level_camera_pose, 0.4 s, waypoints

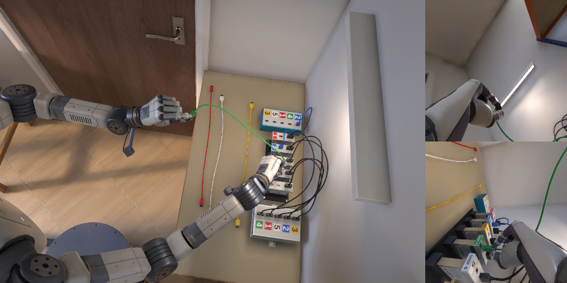R 276 1060 358, 72 69 8, 4 -15 99, 0, tips 15 40 123, 16 57 125, 7 44 71, -10 41 63, -21 40 57. L -36 817 435, 99 13 7, -14 97 20, 0, tips 16 -36 125, 16 -55 126, 7 -45 62, -10 -44 56, -22 -42 51. Base. Camera 2000, 4 91 40, 100 -4 0
R569765340572569508504485599000t500500500i500500500m500500500r500500500l500500500 L491704359599513507486597520000t500500500i500500500m500500500r500500500l500500500 B500500500

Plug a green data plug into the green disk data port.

R569765339572569508504485599011t500490501i499508500m499500503r500499502l500500502 L491705359599513507486597520000t501490497i502510496m500500501
